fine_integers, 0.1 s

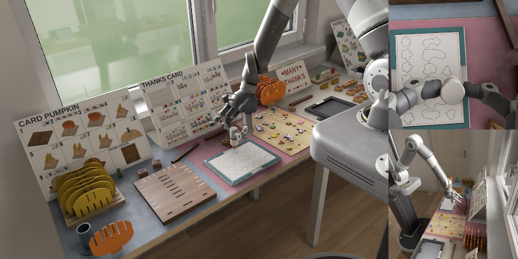R 527 137 94, 1 39 -92, 100 -3 0, 26, tips 0 -27 158, 30 109 170, 0 22 160, -30 109 170. Base. Camera -277 681 701, 78 -37 -51, -48 -87 -10
52672,13662,9437,-20349,-19659,-4161,2555,0,-2687,15787,3034,10884,16974,0,2198,15962,-3034,10879,16977,0,0,0

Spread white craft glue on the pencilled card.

51972,15064,10225,-20357,-19674,-4162,1070,0,-2380,15672,3034,11101,16818,0,1765,15791,-3034,11100,16819,22,1,-1
